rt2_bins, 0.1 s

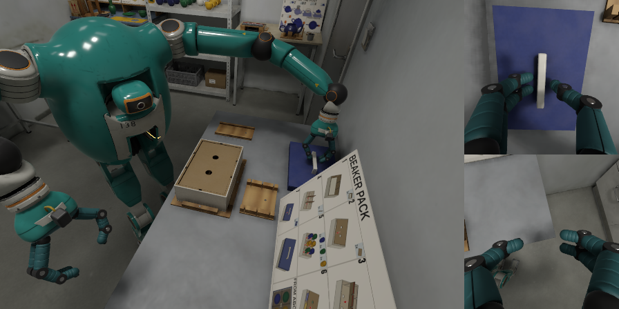R 479 -304 185, 46 12 -88, 34 -94 5, 53, tips 0 -36 133, 12 34 134, -12 35 134. L 600 420 69, 10 -17 -98, -85 -53 0, 26, tips 0 22 146, 12 -21 146, -12 -21 147. Base. Camera 809 -267 645, -50 55 -67, 72 70 3

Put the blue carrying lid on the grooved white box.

0 128 128 128 128 128 128 147 128 128 128 128 128 128 128 128 128 128 128 125 128 128 128 202 128 128 128 128 128 128 128 128 128 128 128 128
